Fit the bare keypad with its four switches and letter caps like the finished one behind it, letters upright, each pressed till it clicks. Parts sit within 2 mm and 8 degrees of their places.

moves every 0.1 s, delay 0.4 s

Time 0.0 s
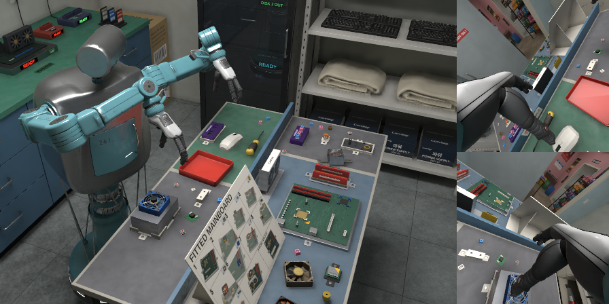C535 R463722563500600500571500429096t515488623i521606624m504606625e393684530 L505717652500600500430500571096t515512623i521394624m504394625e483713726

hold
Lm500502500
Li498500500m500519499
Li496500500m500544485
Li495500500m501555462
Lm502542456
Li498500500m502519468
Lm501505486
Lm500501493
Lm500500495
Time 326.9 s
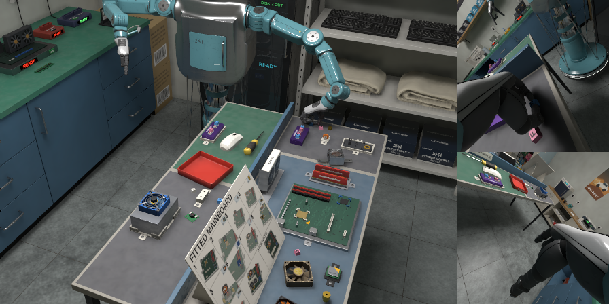C535 R387743766501600500512500401072t515488623i515606624m506544574e356698857 L602786708500600499599500485004t518468607i518441608m506457566e604705758

L487460497500474499500
L476458495500468499500
L466462492500466500500
L459469489500466501500
L455475489500466501500
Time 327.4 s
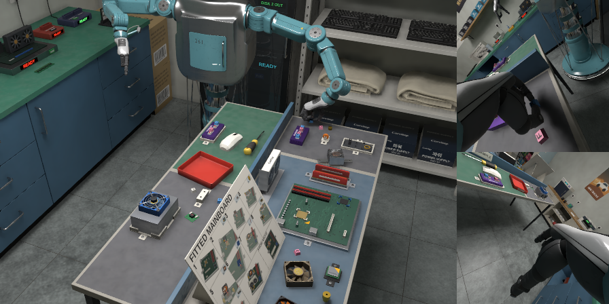C535 R387743766501600500512500401072t515488623i515606624m506544574e356698857 L601779708500600500600500494004t518468607i518441608m506456563e608701763

L453483489500467501500
L454490489500469501500
L455495489500471500500
L457498490499472500500
L457500490499472501500
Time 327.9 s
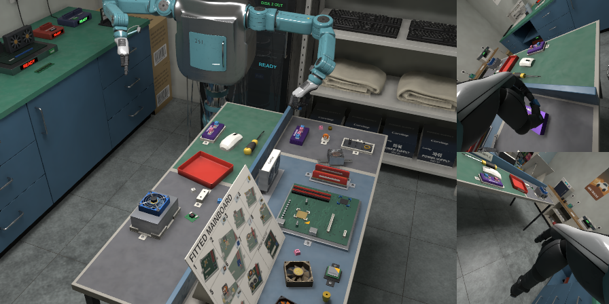C535 R387743766501600500512500401072t515488623i515606624m506544574e356698857 L583761703501600501585499552005t518468607i518441608m506456563e616697781

L455500489500470501500
L454500488500468500500
L451500487499467500500e470503450
L449499486498466500500e460503445
L448498486498465500500t499495497m500499500
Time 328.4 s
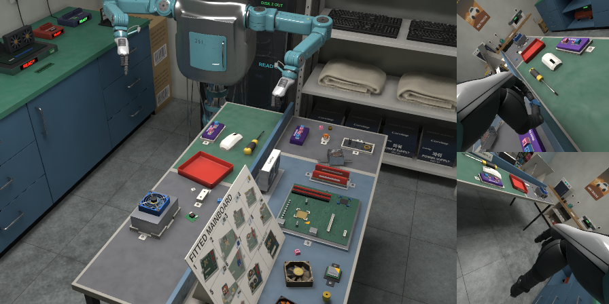C535 R387743766501600500512500401072t515488623i515606624m506544574e356698857 L559758698501600501547499588005t518468607i518441608m506456563e614696775

L448501487499465501500
L448501487500465500500
L448501487500466500500
L448505488500466500500e422507470
L449510489500466500500e419508480
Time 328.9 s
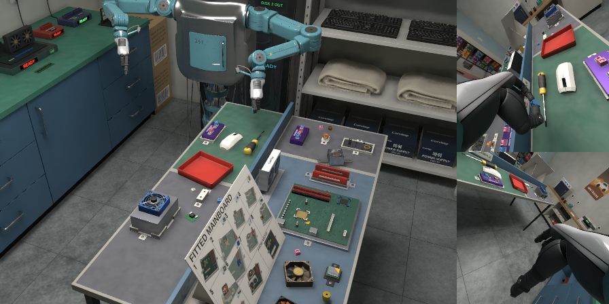C535 R387743766500600500512500401072t515488623i515606624m506544574e356698857 L533758691501600501489500599005t518468607i518441608m506455563e596699748

L452517489499467499500
L457524491499469500500
L467527493500474500500
L477524495500480500500
L485518496499489500500
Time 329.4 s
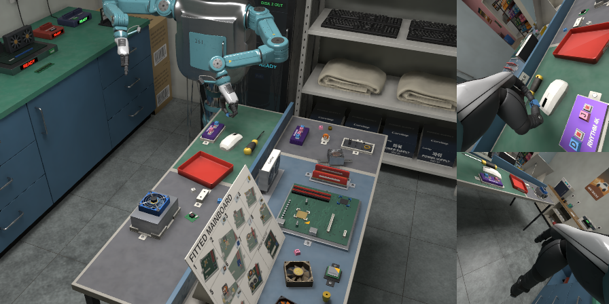C535 R387743766500600500512500401072t515488623i515606624m506544574e356698857 L506760684500600501432499573005t518468607i518441608m506455563e556703729

L491513497
L496507498
L498503499
hold
hold
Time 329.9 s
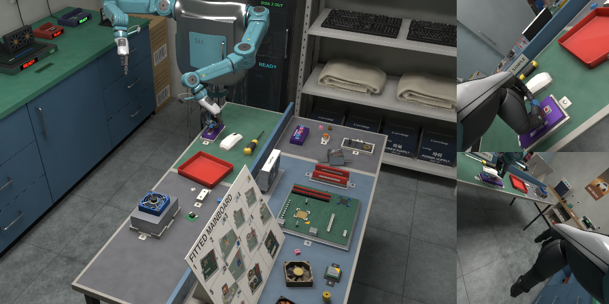C535 R386743766501600500512500401072t515488623i515606624m506544574e356698857 L490771680500600501408500539005t518468607i518441608m506455563e524711732

hold
hold
hold
hold
hold
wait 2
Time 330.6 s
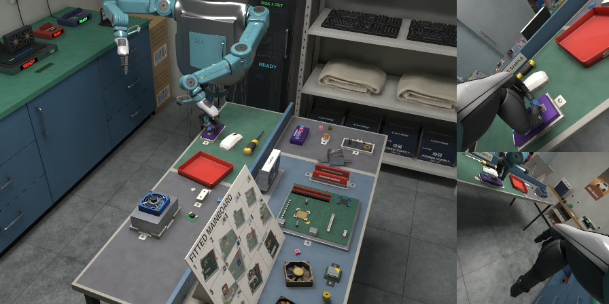C535 R387743766501600500512500401072t515488623i515606624m506544574e356698857 L488774679500600500408500539005t518468607i518441608m506455563e522712733

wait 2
L500504499
L500507499
L499508500
L499507500499499500500
L500506500500498500500
L500506500500497500500
L500506500500497500500
L501505500500497499500
L501505500500498500500
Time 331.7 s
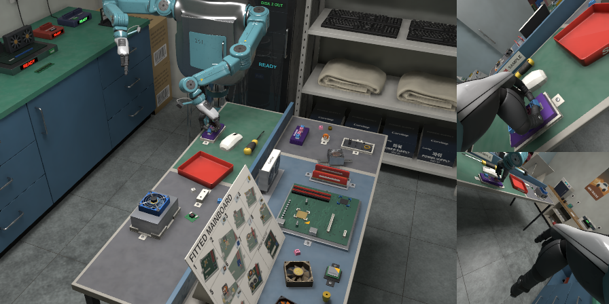C535 R387743766501600500512500401072t515488623i515606624m506544574e356698857 L488776679500600500407500538005t518468607i518441608m506455563e521714734

L501505500500499500500
hold
hold
hold
hold
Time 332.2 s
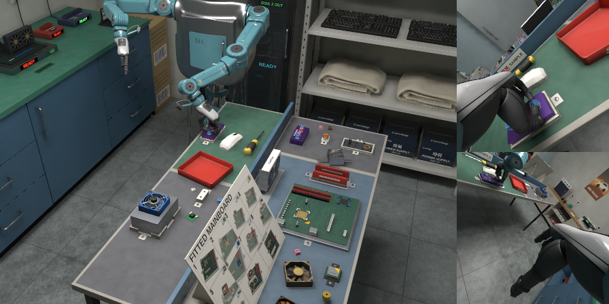C535 R386743766501600500512500401072t515488623i515606624m506544574e356698857 L488778679500600500406500534005t517468606i518441608m506455563e517715735

L502507500
L501509500
L501511501
L502513501
hold
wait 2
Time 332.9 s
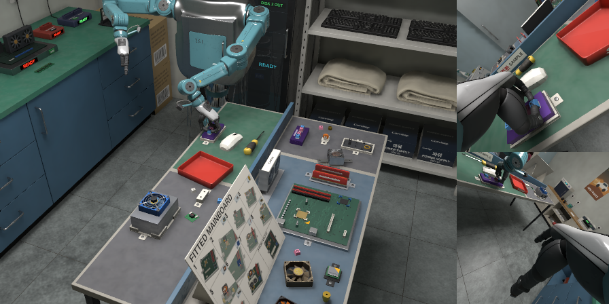C535 R386743766501600500512500401072t515488623i515606624m506544574e356698857 L488778679500600499406500533005t517467606i518440607m506455563e517715735

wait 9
L502505500501502500500t501496498i501507498
L502500499501503500500t500498499i500503499
L501499499t499500500i500500499
L501499499500501500500t500501500i500499500
Lt500502500i500497500
Lt500503500
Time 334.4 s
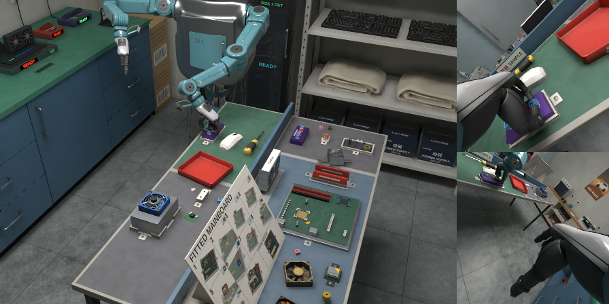C535 R386743766501600500512500401072t515488623i515606624m506544574e356698857 L488779679500600499406500534005t517468606i518440607m506455563e518715735

Lt499504499i499495500
Lt499505500
Lt500502500m500501503
Li500498500m500501506
hold
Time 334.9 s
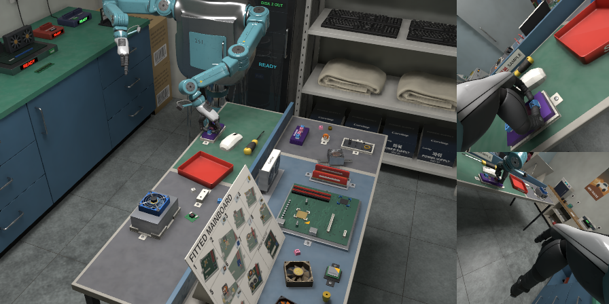C535 R387743766501600500512500401072t515488623i515606624m506544574e356698857 L488778679500600500407500536009t517470607i518438607m506455563e519715734

Lm500500506
Lm500500505
Lm500501505
L501494501
L503486501500501500500
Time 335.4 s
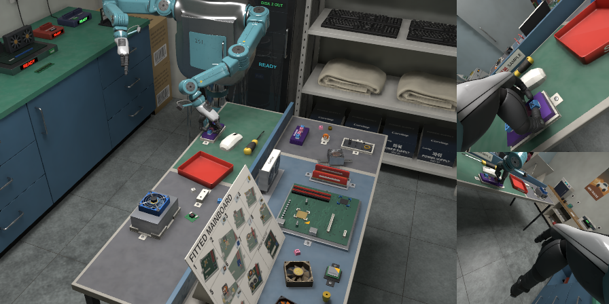C535 R387743766501600500512500401072t515488623i515606624m506544574e356698857 L488778679500600500407500536014t517473606i517433607m506456568e519715734

L514476502500505500500e533486487
L527469504500510500500e554482484
L540467506500513500500e566481487
L548469508500515500500e570482494
L553476509501515500500e573484502
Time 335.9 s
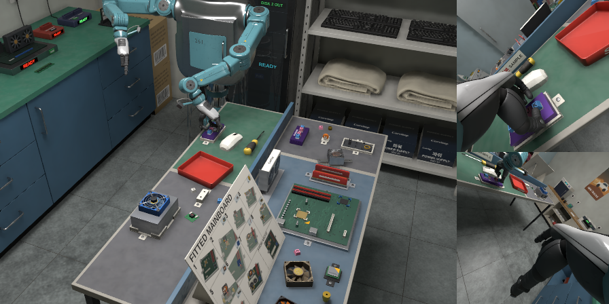C535 R386743766501600500512500401072t515488623i515606624m506544574e356698857 L489775679500600500407500537013t517473606i517433607m506457574e521714733

L556483509501515500500e571487509
L558491509501516500500e570490517
L559496510501516500500e567492524
L559499511500515500500e563494531
L559500510500515499500e560494537
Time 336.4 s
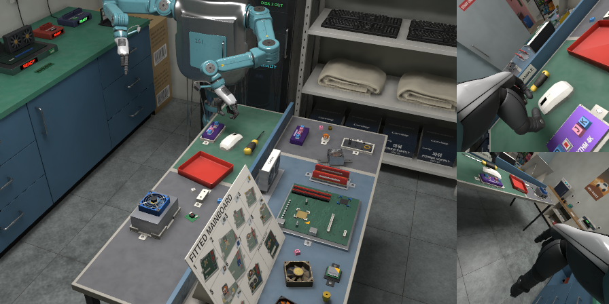C535 R387743766501600500512500401072t515488623i515606624m506544574e356697857 L510760683500600499418500558013t517473606i517433607m506457574e555704729

L559500510501515499500
L559500510501515500500
L560500510500515500500
L560500510500515500500
L559500510500516500500
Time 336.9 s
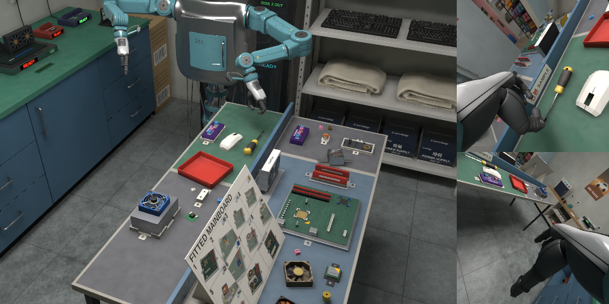C535 R387743766501600500512500401072t515488623i515606624m506544574e356697857 L541758688500600499438501579013t517473606i517433607m506457574e590700743

L559500510500516500500
L559502510500515500500
L559506510500515500500
L556515510500516499500e508498532
L551526509500516499500
